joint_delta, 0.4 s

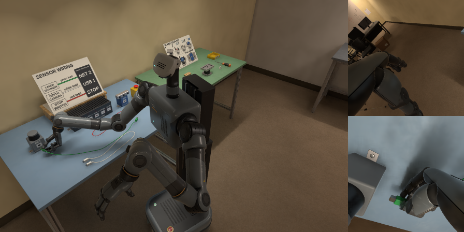R joints 35 15 27 68 21 -80 155, 713 -443 54, 93 17 -34, -36 9 -93, 6, tips 15 37 123, 25 60 125, 6 58 125, -14 43 56. L joints 26 52 15 129 57 -113 30, 497 346 342, 0 0 -100, -100 0 0, 96, tips 17 13 122, 29 -106 123, 6 -107 125, -18 -107 121. Torso joints 681. Base. Camera 573 869 1091, -42 -68 -60, -85 52 0

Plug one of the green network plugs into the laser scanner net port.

R534544509416521518474494t505529487i499483493m500484492r500500501 B500500500
